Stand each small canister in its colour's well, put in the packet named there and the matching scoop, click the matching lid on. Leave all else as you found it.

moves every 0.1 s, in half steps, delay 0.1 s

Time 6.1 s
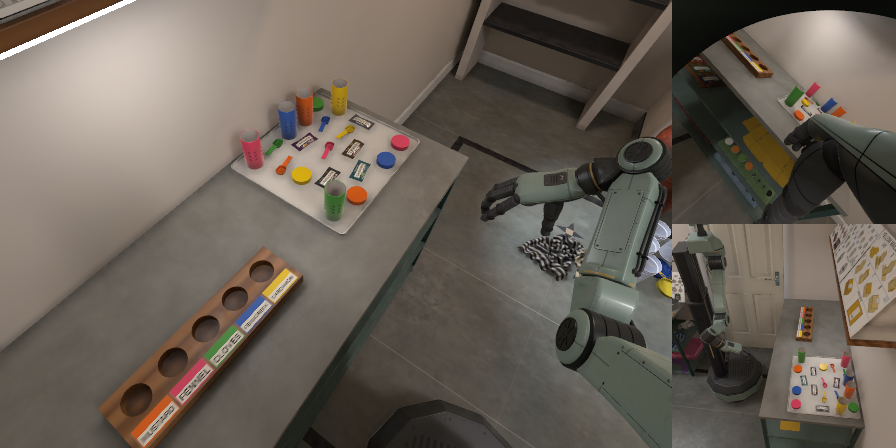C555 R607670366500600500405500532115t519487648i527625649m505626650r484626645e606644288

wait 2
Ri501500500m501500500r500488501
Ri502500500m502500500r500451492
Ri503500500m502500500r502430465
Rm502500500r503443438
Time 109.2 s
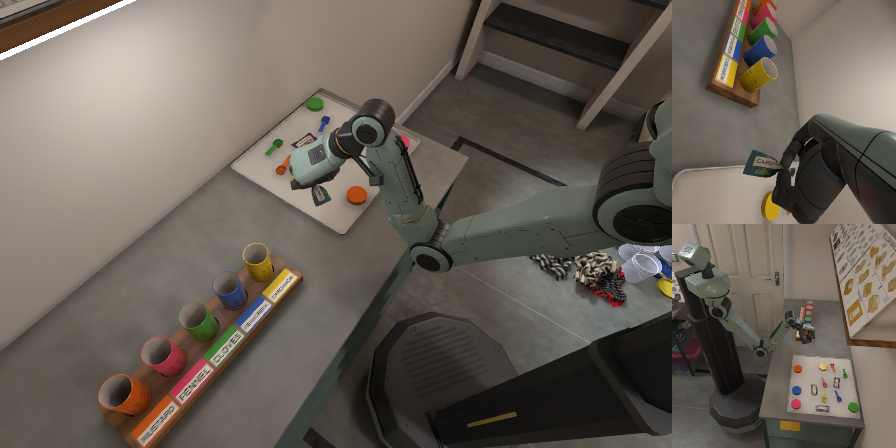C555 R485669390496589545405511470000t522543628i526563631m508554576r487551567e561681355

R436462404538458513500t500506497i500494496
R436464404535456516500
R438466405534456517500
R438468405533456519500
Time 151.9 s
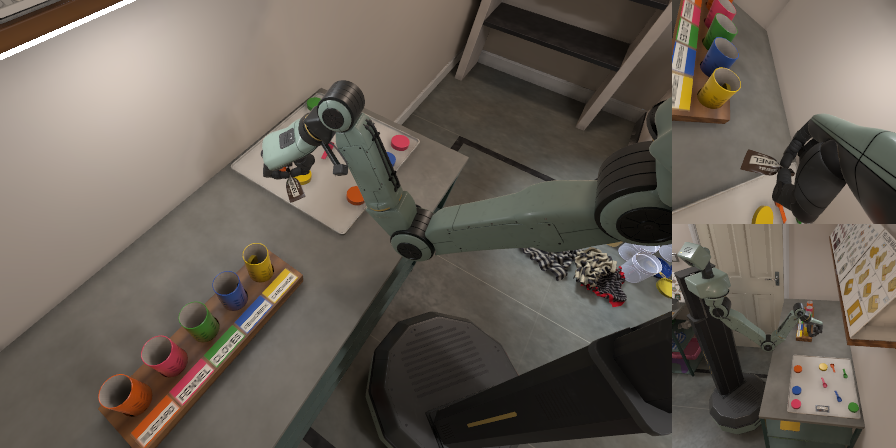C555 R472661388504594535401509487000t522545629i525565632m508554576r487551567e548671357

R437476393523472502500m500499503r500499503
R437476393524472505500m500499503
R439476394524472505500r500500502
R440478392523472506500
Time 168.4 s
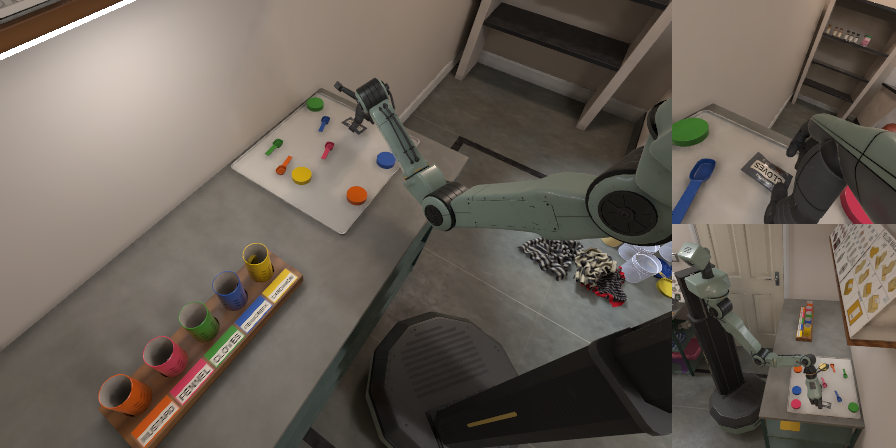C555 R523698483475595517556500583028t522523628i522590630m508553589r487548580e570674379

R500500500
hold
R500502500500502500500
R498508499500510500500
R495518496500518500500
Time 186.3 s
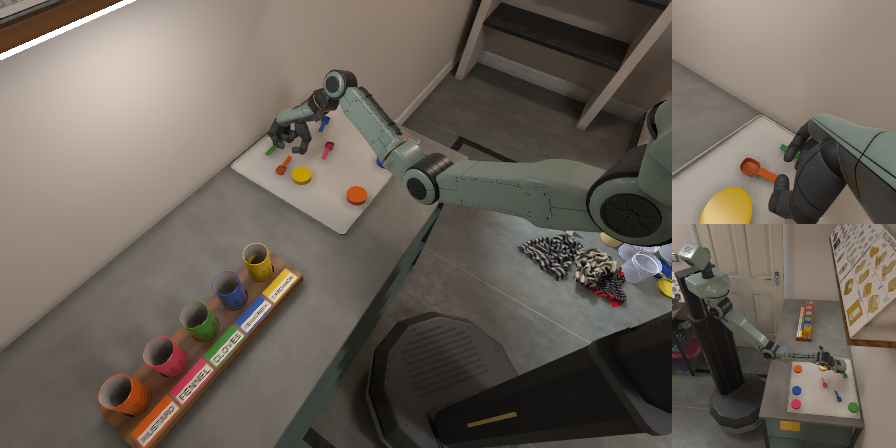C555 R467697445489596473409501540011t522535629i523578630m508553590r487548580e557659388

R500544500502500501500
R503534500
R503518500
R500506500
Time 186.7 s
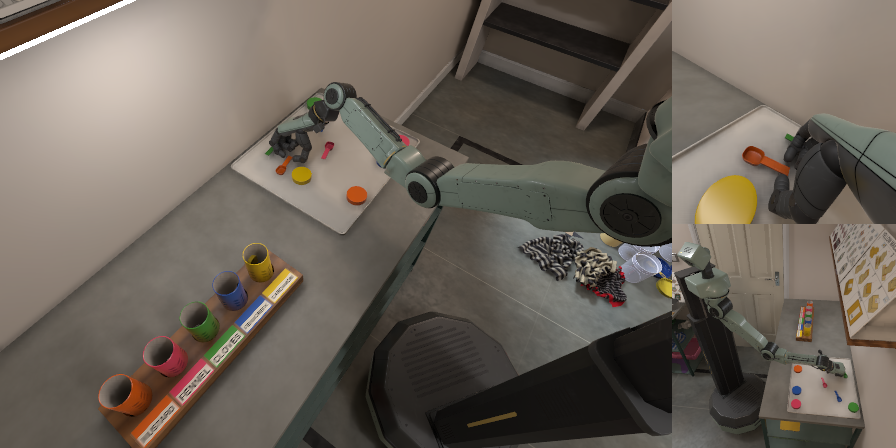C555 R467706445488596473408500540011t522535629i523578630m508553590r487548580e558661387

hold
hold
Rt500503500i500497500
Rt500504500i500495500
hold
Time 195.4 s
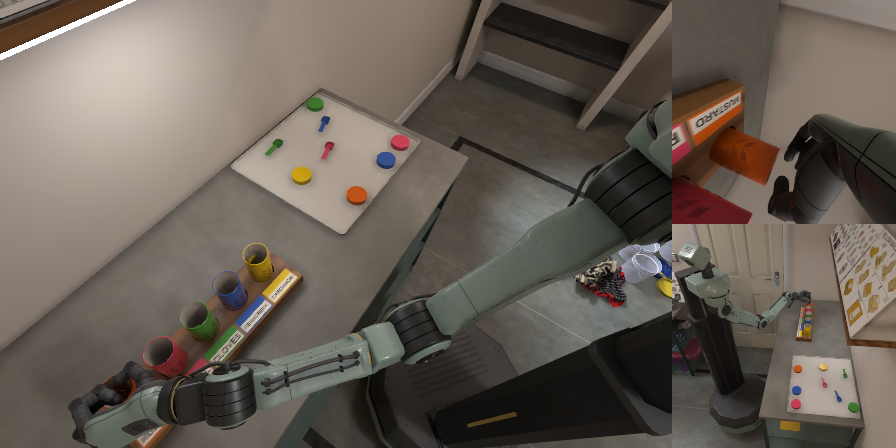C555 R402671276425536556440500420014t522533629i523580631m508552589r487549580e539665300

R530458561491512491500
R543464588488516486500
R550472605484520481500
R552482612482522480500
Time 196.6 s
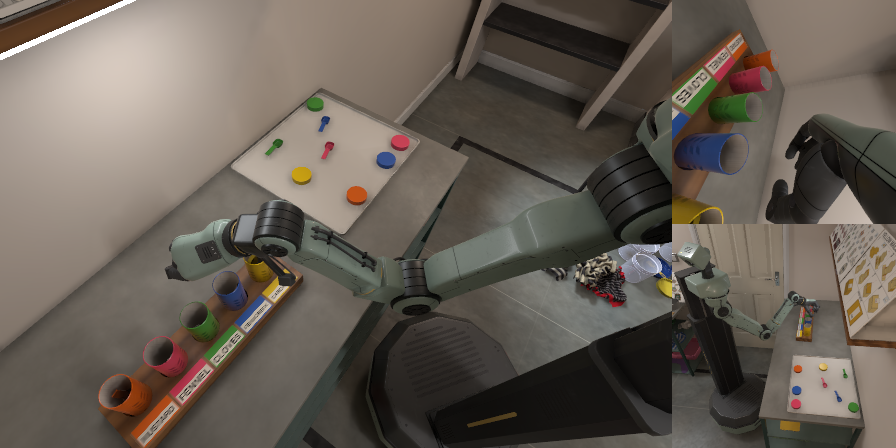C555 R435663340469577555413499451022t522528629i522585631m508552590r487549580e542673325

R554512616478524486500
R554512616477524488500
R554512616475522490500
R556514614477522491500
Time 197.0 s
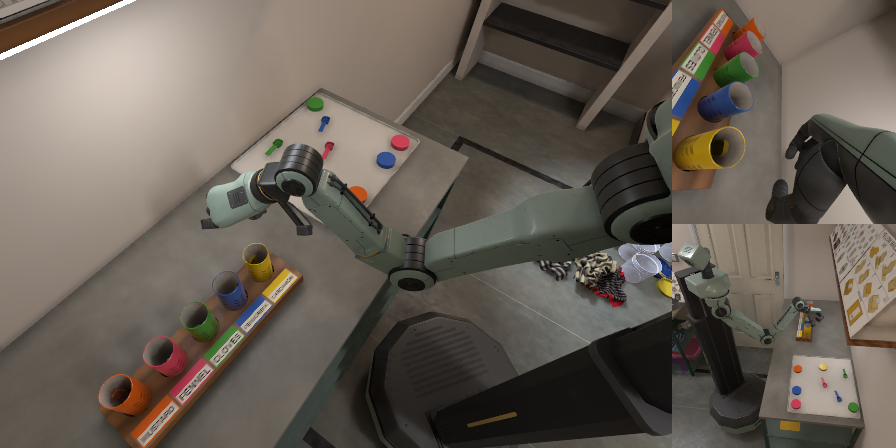C555 R448666365484588545406500466022t522528629i522585631m508552590r487549580e544673339

R556514614476522492500
R556516614475522494500
R554516616475522494500
R556516614476522495500
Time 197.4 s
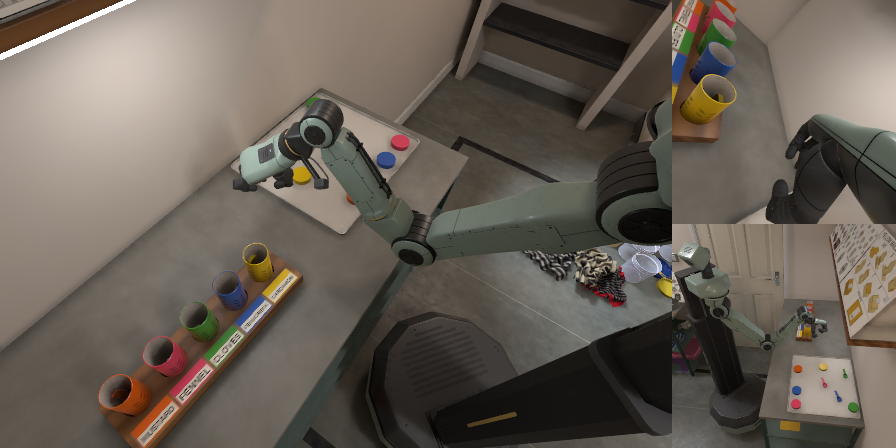C555 R461669390494596529402500482022t522528629i522585631m508552590r487549580e548673354

R554518613475522497500
R555520611475520497500
R557524613477520498500
R557526613476522500500
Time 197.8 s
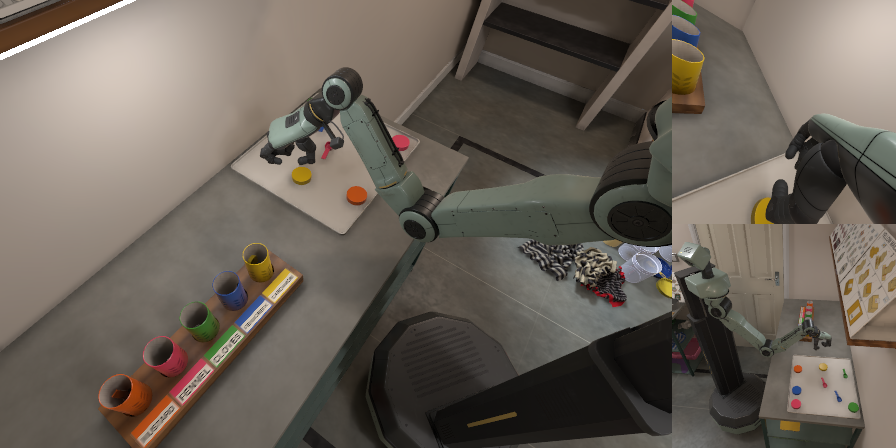C555 R473674414500600510400500498022t522528629i522585631m508552590r487549580e554670369

R557528613476522502500
R555532611476522502500
R556536610476522502500
R556542607476520505500
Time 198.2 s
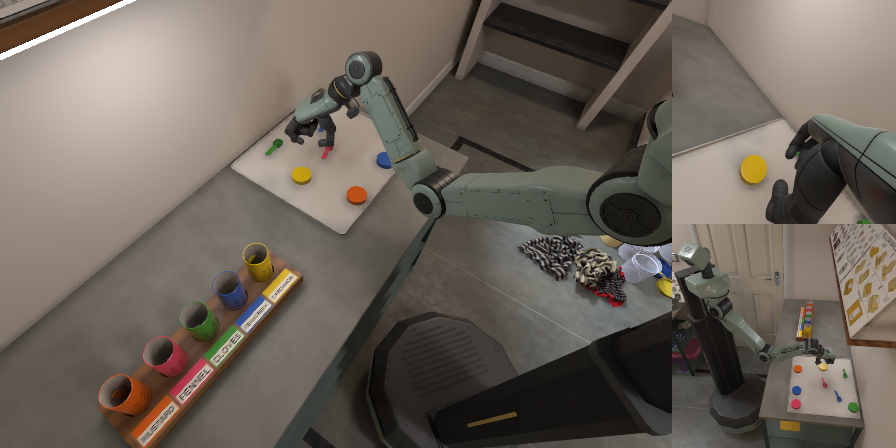C555 R486681438499599490401501515022t522528629i522585631m508552590r487549580e562666383

R552546602478520506500
R543548583484518505500
R533546561488514506500
R517538535493510503500
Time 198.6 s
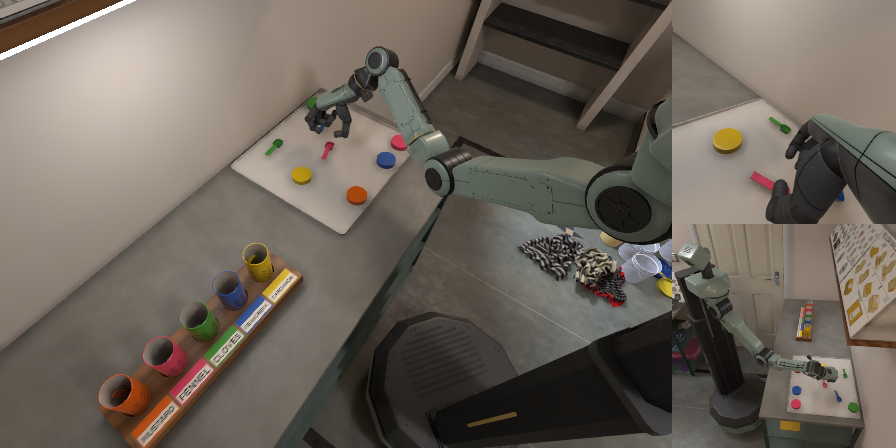C555 R496691458493596474404501528022t522528629i522585631m508552590r487549580e570660395

R505530514497504500500
R499516502
hold
R500500500
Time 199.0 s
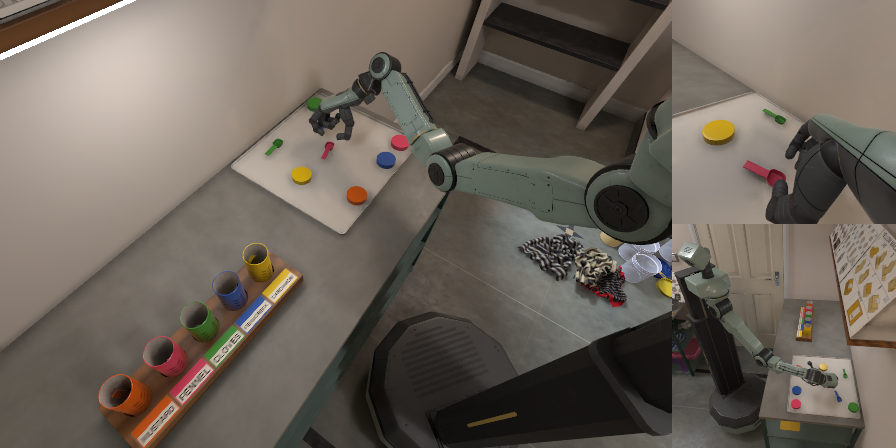C555 R498696461491595471405501531022t522528629i522585631m508552590r487549580e572659398

hold
R500502500
R498514499
R498528499502502501500
R500540500
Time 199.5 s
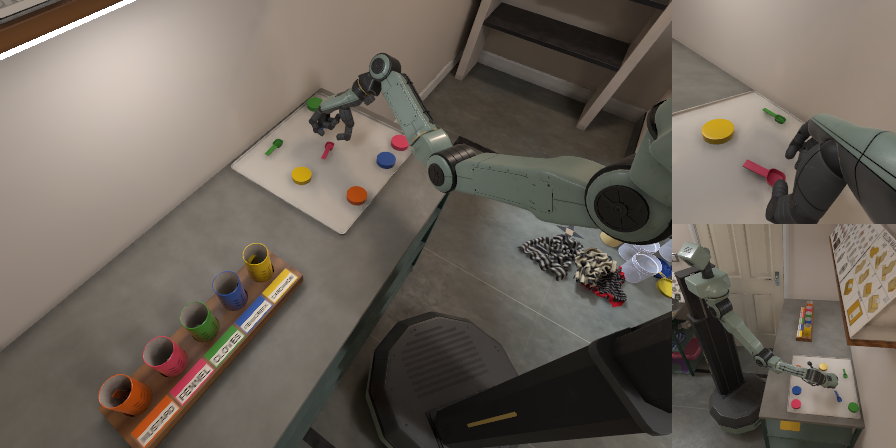C555 R498697461491595472405501531022t522528629i522585631m508552590r487549580e572659397

R502544501
R500532503
R500518500
hold
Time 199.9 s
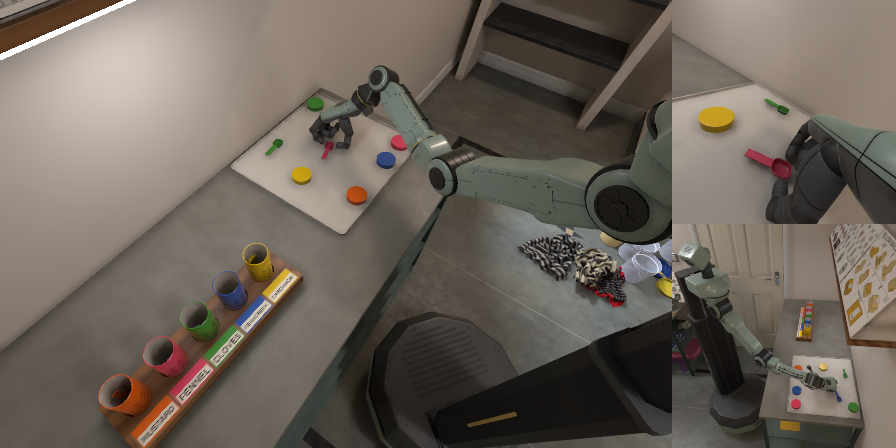C555 R498706461490596472405500532022t522528629i522585631m508552590r487549580e572661396

hold
R500502500
hold
Rt500502500i500498500
Rt500505500i501495500
hold
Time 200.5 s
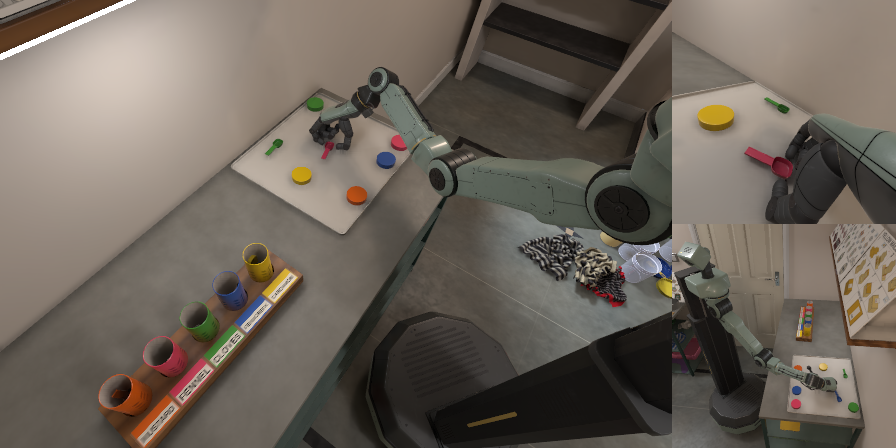C555 R498706461490596472405500532022t522528629i522585631m508552590r487549580e573661396

Ri501495500
Ri501495500
Rt500502500i500495500
Rt500503500i500495500
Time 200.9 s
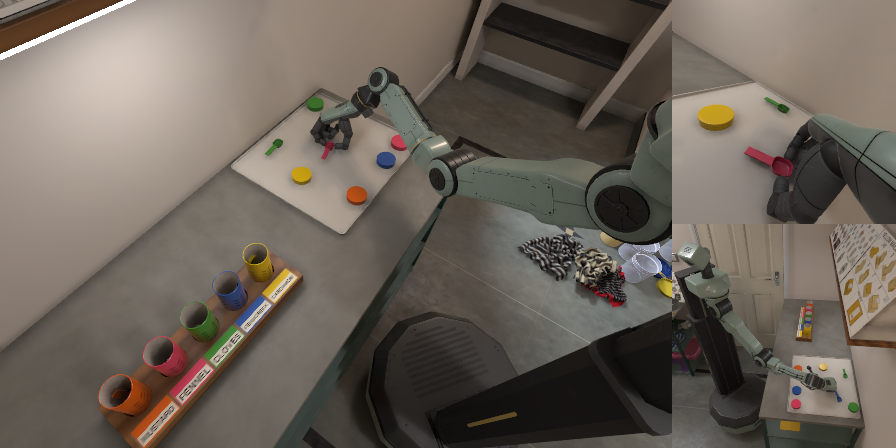C555 R498707461491596472405500532014t522532629i524578631m508552590r487549580e573661396

Rt500504500i500495500
Rt500500499i500499499m500500499r500500499
Rt500501499i501498498m500500496r500500496
R500498500
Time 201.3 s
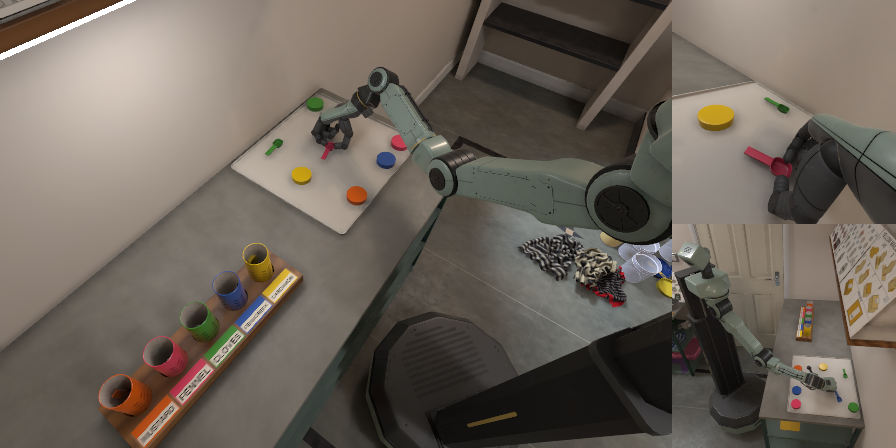C555 R498706461490596472405500532011t522534629i524575631m508552589r487549580e573661396

R498480499t500503500i501497499m500500496r500500496
R496458495503498500500t500502500i500497500m500500496r500501497
R490434480510492497500
R482418460515486496500i500497499
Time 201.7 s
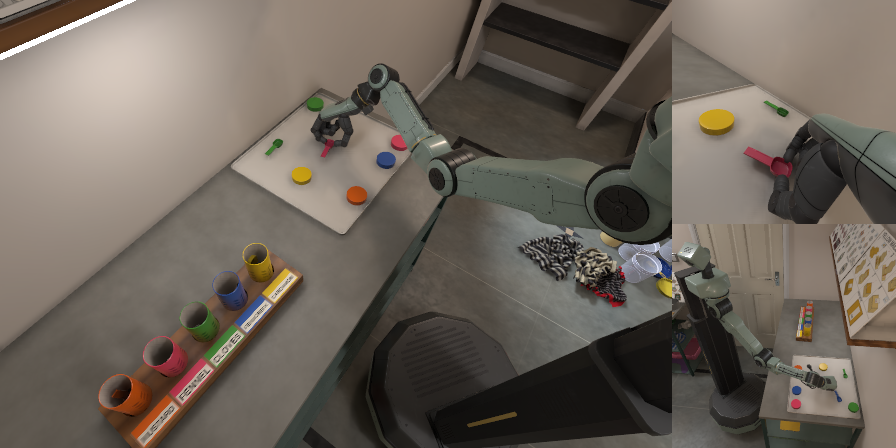C555 R497702461491596473405500531010t522534629i524575631m508553584r487549574e572661396

R470420436519482494500
R458428415522480494500
R451438403525478493500r500500499
R450444395526476494500i501496498m500500499
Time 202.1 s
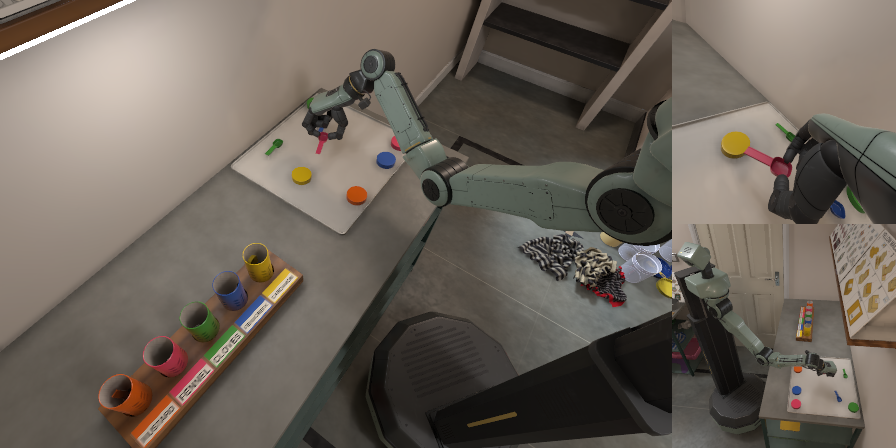C555 R491685448496599487402499520010t523535629i524575631m508553582r487550574e567665389

R448450391525476496500t500502498r500500499
R448456388526476499500m500500498r500500499
R446460387526476499500t500502499
R447462385524478500500
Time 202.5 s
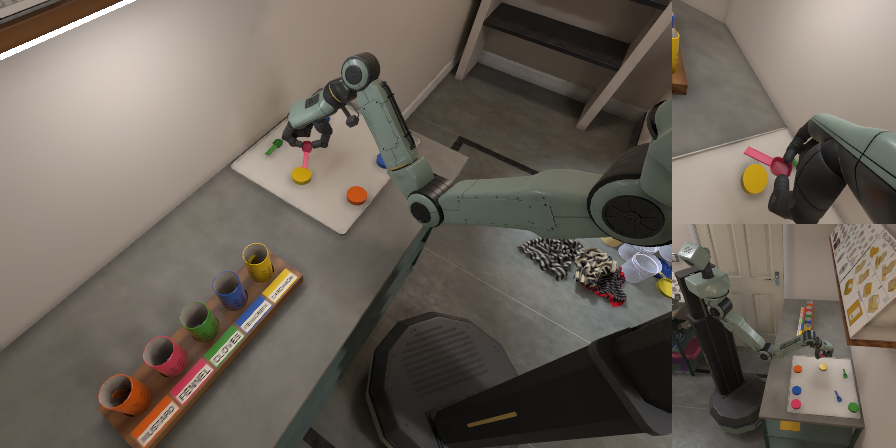C555 R480674426499600508400499502010t523535628i524575631m508553581r487550572e559669377

R447466385526478502500
R449468386526476502500
R449470386525476503500
R449472386525478506500i500497499r500501499
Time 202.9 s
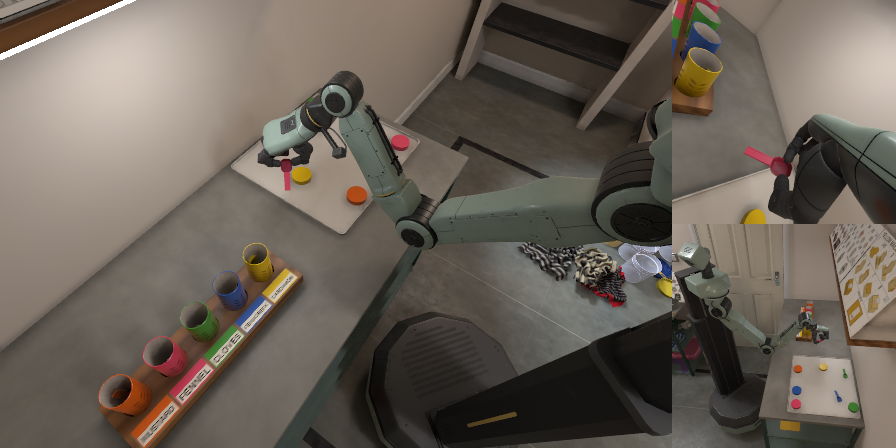C555 R468666401495596528401500484010t523535629i524575631m508553580r487550572e551671363

R449472386524478508500t500501499m500500501r499500500
R449472386524476508500r500500501
R450474388526476509500
R450476388525478510500m500500501
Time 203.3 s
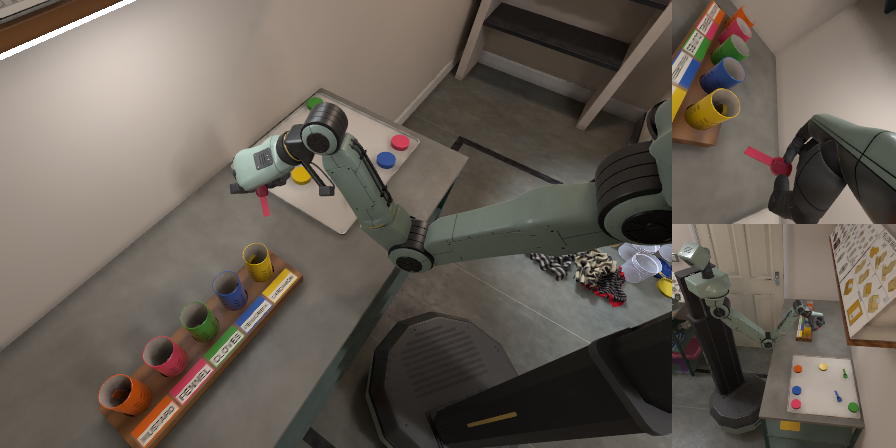C555 R456659377484588545405500467010t523535629i524575631m508553581r486550572e545672348

R450478388523478512500
R450478388522478514500
R450480388522476514500
R450482388524476515500
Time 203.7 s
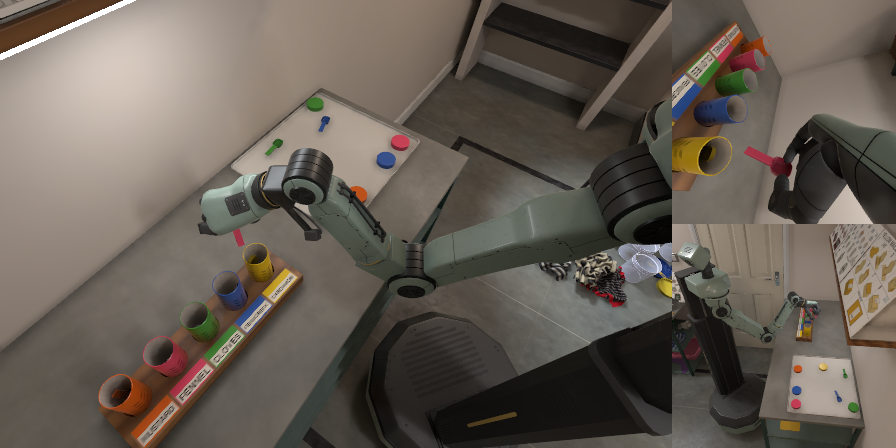C555 R444654352469577556412500452010t523535629i524575631m508553582r487550573e542672333

R450484388523478516500
R450488388522476518500
R450494388520476520500t500502499i501496499
R452498389519476518500m500500499r500500499
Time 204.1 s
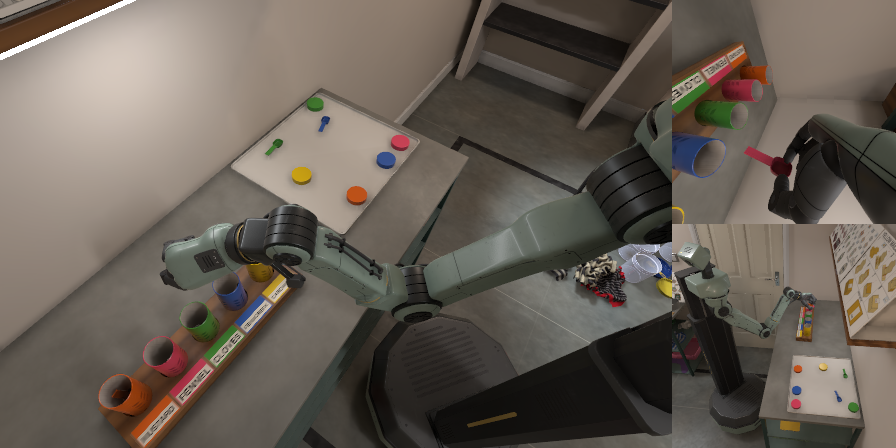C555 R432649327451561562422500437010t523535629i524575631m508553582r487550573e541672320

R452506392518476520500
R453512397516478522500
R461522417514482518500
R472528440509484514500
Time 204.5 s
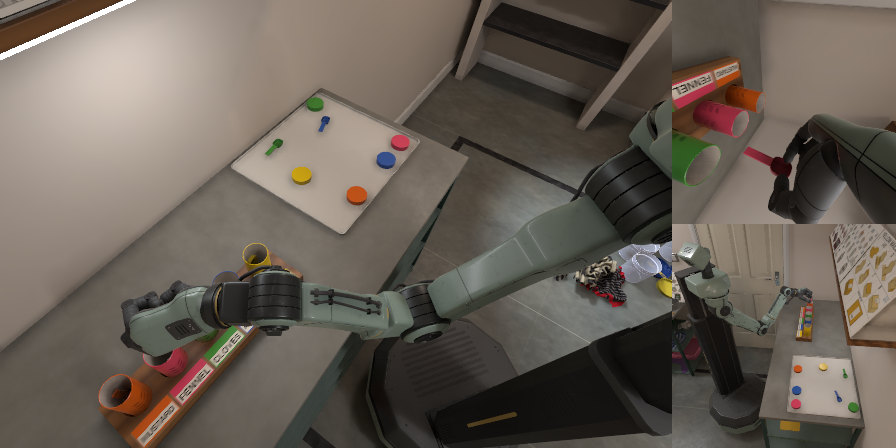C555 R421650303433544560434500425010t523535629i524575631m508553581r487550572e543672310

R485530467506488509500
R494528488
R498518499500498503500m500500499
Rt499501499i500497498
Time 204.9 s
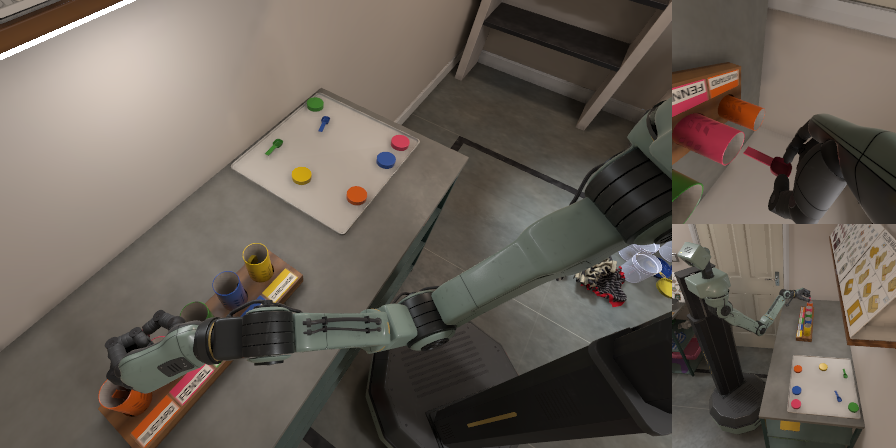C555 R416655293426536556440500420010t523535629i524575631m508553581r487550572e546674308

Rm500500501r500500501
R500500503t500501499
R499502502
R496504505
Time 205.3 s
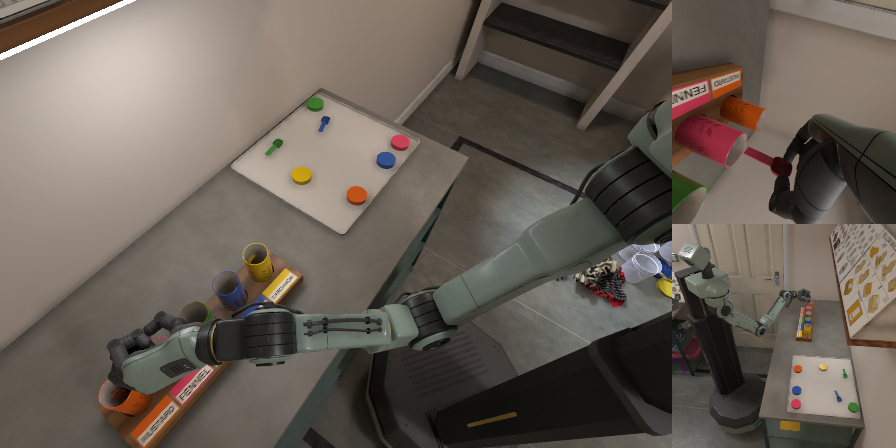C555 R416656293425536556440500420010t522535629i524575631m508552581r487550572e547674308

R494510505
R494520505
R494532505
R498540503
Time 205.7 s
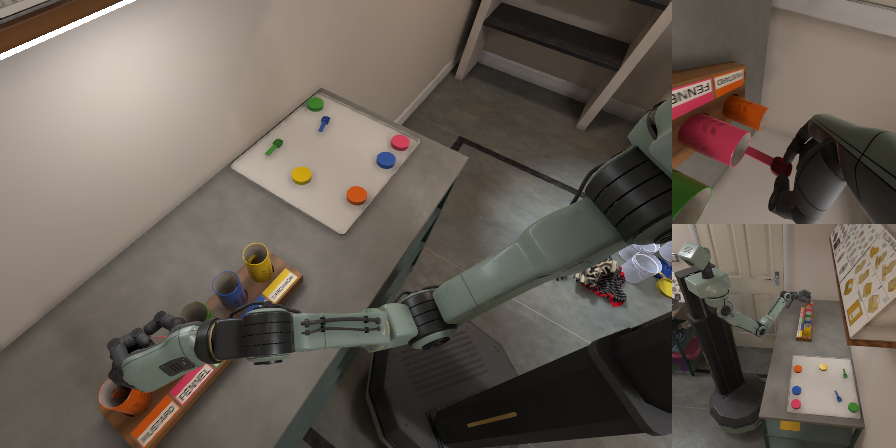C555 R415658294425536556440500420010t522535629i524575631m508553582r487550573e547675309

R500542500
R503542500500498497500
R504540498
R501534498500500500500
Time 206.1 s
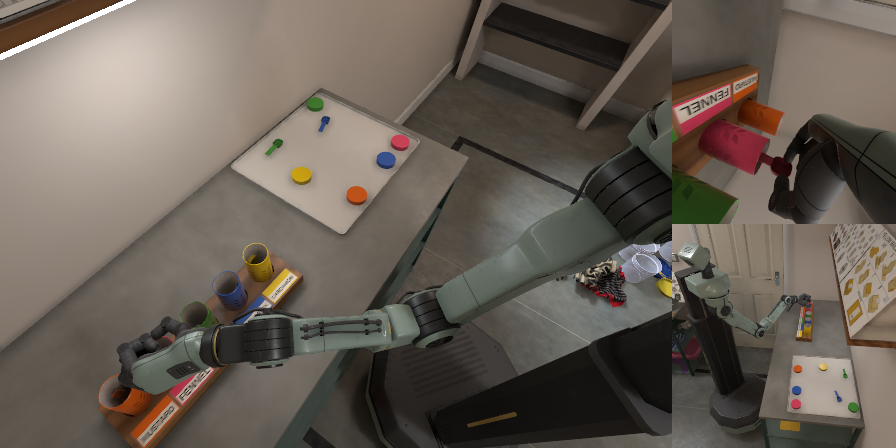C555 R415668295425536556440500420010t522535629i524575631m508553582r487550573e549677310

R501522498
R501508498
hold
hold
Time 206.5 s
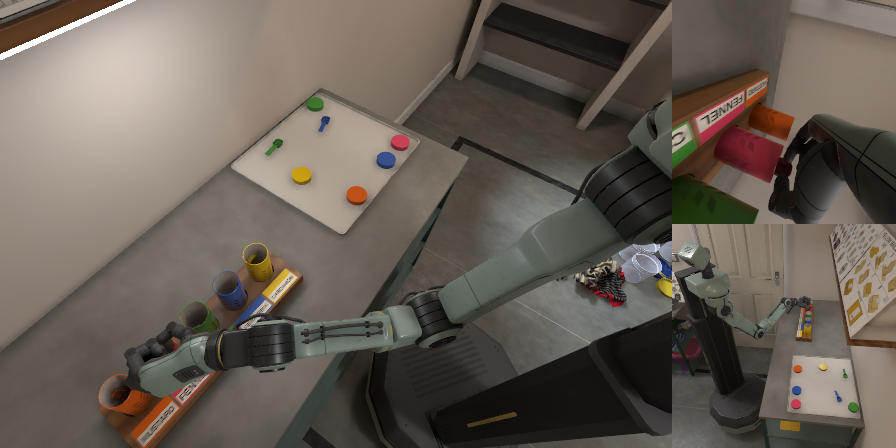C555 R415673294425536556440500420010t522535629i524575631m508553582r487550573e551678310

Ri500498500
Rt500501500i500499500
Rt500499500i500501500
hold
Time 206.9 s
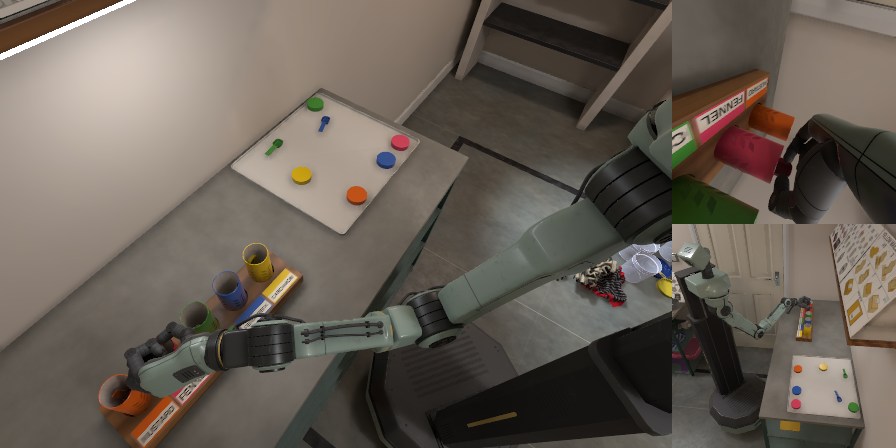C555 R415673294425536556440500420010t522535629i523576631m508553582r487550573e551678310

Rt500498499i500501499
Rt500498500
Rt500495500i499505500
Rt500492501i499509500m500500504r500499503
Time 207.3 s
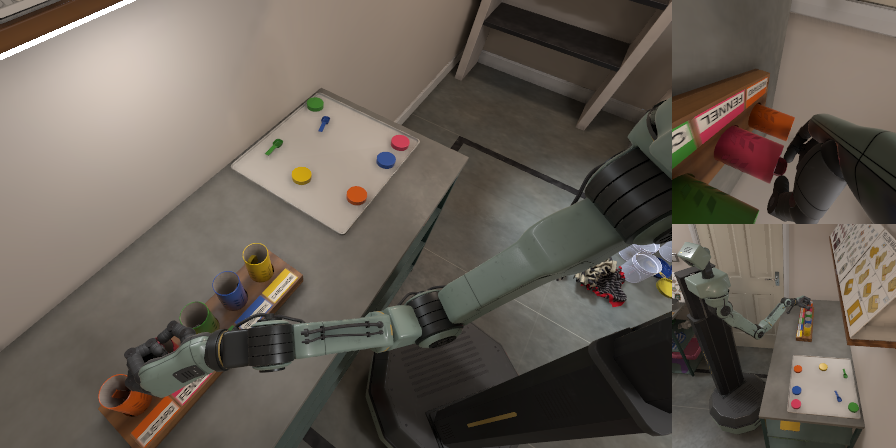C555 R415673294425536556440500420013t522532628i523577630m508553582r487550573e551678310

Rt500495500m500500506r500499505
Rm500500506r500499505
Rr500500504
Rr500500502
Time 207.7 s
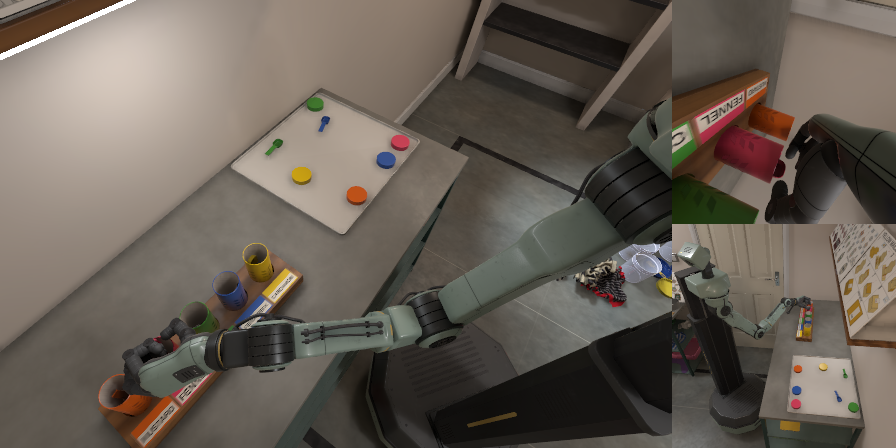C555 R415673294425536556440500420024t522526629i522586630m508552588r487549578e551678310

Rm499500501
hold
Rm500500501
Rr500500501
hold
R500494500t500501500i500499500
R500478500498500499500
R499462502493500493500t500501500
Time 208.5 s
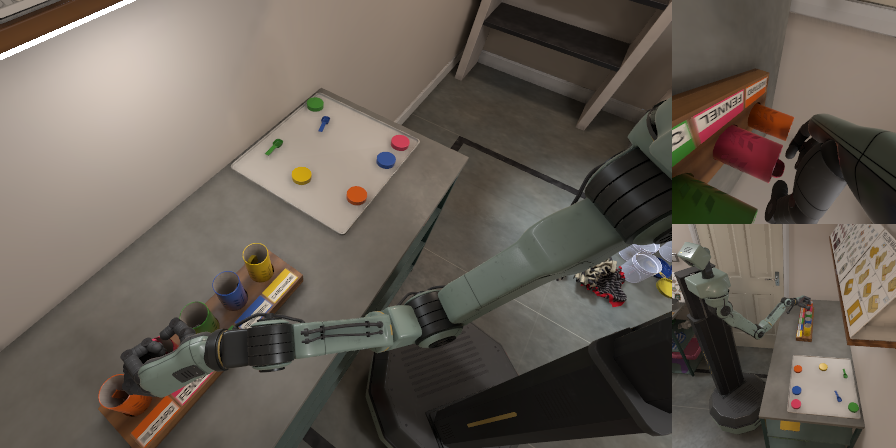C555 R415672294426537556440500420023t522527629i522585630m508552590r487549580e551678310

R498456503484500478500
R496458505474500464500
R495466504467500457500
R494474505465500453500
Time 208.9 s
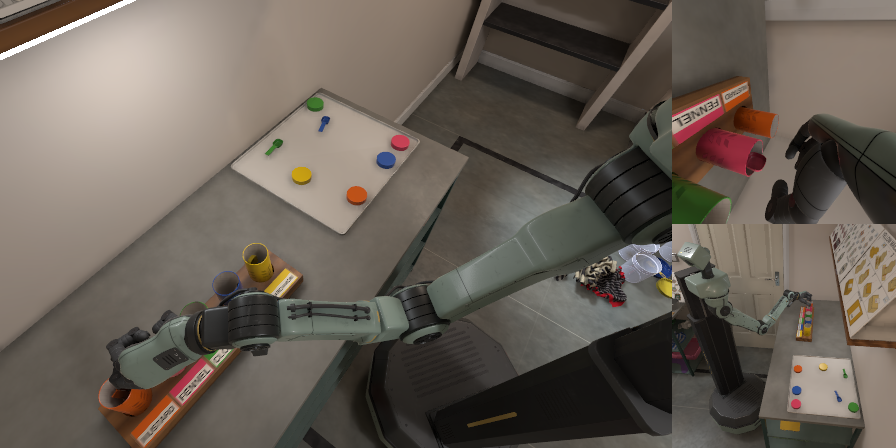C555 R415663295434558549440500420022t522527629i522585630m508552590r487549580e542671310

R493478507464500451500
R493480507464500451500
R490486510465500453500
R487494511471500462500
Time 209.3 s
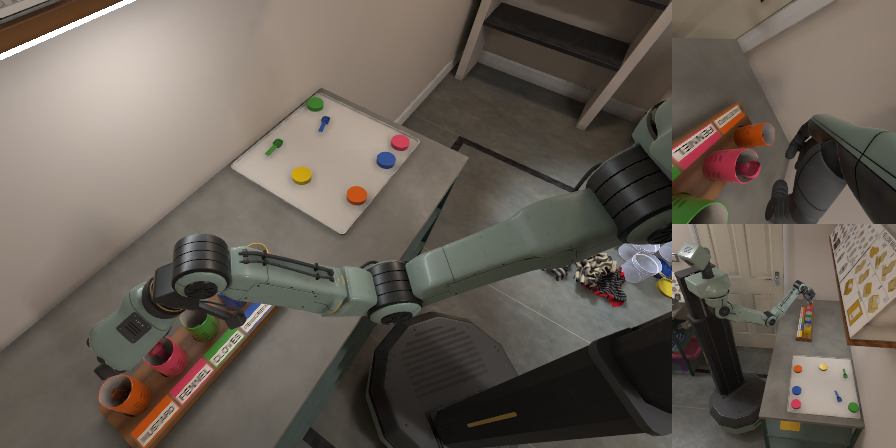C555 R414661295461587529440500420022t522527629i522585630m508552590r487549580e526655314

R490504510480502476500
R494508508489502487500
hold
R500502500
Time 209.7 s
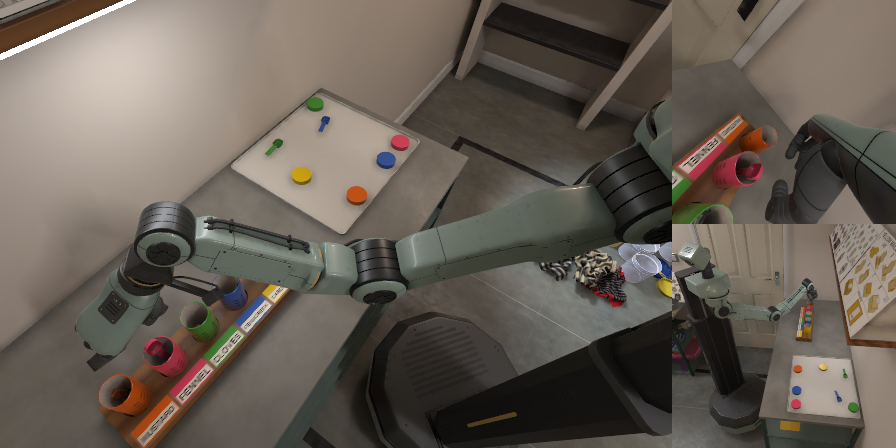C555 R413662296476595518440500420022t522527629i522585630m508552590r487549580e518643319

hold
hold
R509502521498504499500t500499500i500501500
R519506546498508499500
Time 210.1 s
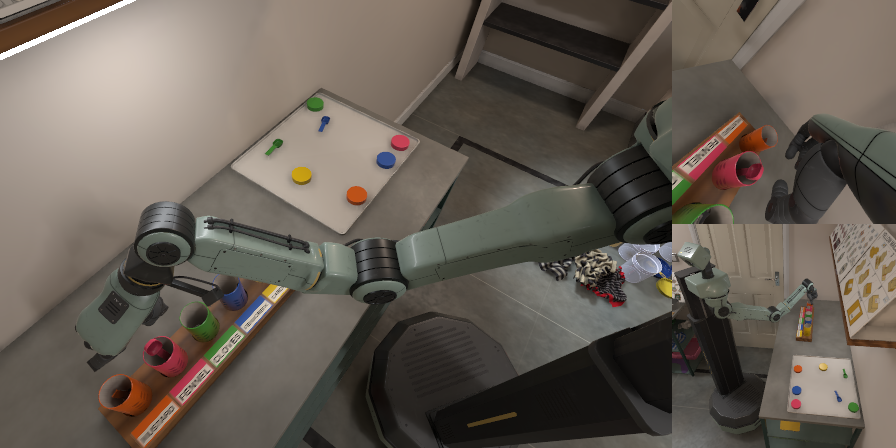C555 R413662296476595518439500420022t522527629i522585630m508552590r487549580e518643319

R530510578497514498500
R541512601498522496500
R546516614496526495500
R546518617496526495500
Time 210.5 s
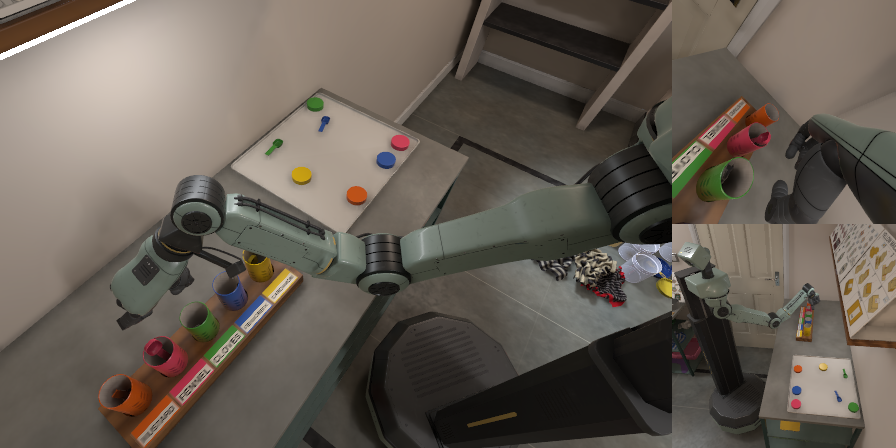C555 R421664315480596519429500429024t522526629i522586630m508552590r487549580e523651327

R548518618496526495500
R548516618496526495500
R548516618496526495500
R548518618498526496500
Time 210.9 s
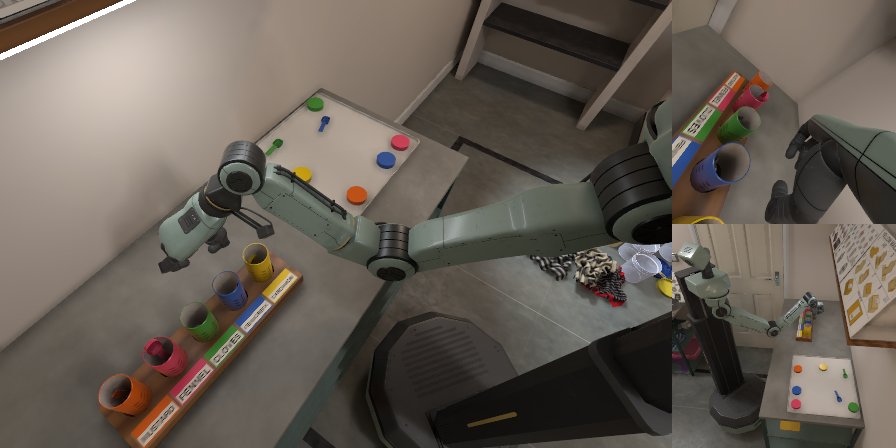C555 R432668341486597518417499445024t522526629i522586630m508552590r487549580e530660338

R548518618498526496500
R548516618495526496500
R546516617495526496500
R546516617497526498500
